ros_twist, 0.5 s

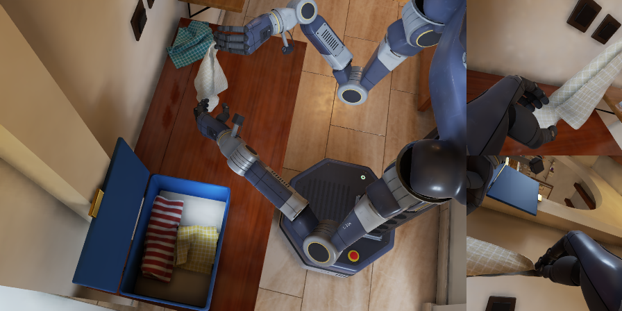R 574 -98 340, 97 12 -20, -5 95 30, 0, tips 14 46 125, 23 52 126, 2 47 126, -12 47 122, -28 49 110. L 572 -25 135, 6 -90 -44, -100 -7 1, 39, tips 15 -20 124, 21 -74 125, 4 -74 125, -13 -75 122, -28 -76 109. Base. Camera 401 558 1233, 7 -37 -93, -97 -23 2

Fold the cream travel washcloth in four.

right_twist: {linear: {x: 0.000, y: 0.000, z: 0.000}, angular: {x: 0.00, y: 0.00, z: 0.00}}
right_gripper: {position: 0.000}
right_thumb: {thumb_x: 0.000, thumb_y: 0.000, thumb_z: 0.000}
right_index: {index_x: 0.000, index_y: 0.000, index_z: 0.000}
right_middle: {middle_x: 0.000, middle_y: 0.000, middle_z: 0.000}
right_ring: {ring_x: 0.000, ring_y: 0.000, ring_z: 0.000}
right_little: {little_x: 0.000, little_y: 0.000, little_z: 0.000}
left_twist: {linear: {x: 0.029, y: -0.010, z: -0.001}, angular: {x: 0.00, y: 0.00, z: 0.00}}
left_gripper: {position: 0.039}
left_thumb: {thumb_x: 0.000, thumb_y: 0.000, thumb_z: 0.000}
left_index: {index_x: 0.000, index_y: 0.000, index_z: 0.000}
left_middle: {middle_x: 0.000, middle_y: 0.000, middle_z: 0.000}
left_ring: {ring_x: 0.000, ring_y: 0.000, ring_z: 0.000}
left_little: {little_x: 0.000, little_y: 0.000, little_z: 0.000}
cmd_vel: {linear: {x: 0.000, y: 0.000}, angular: {z: 0.000}}
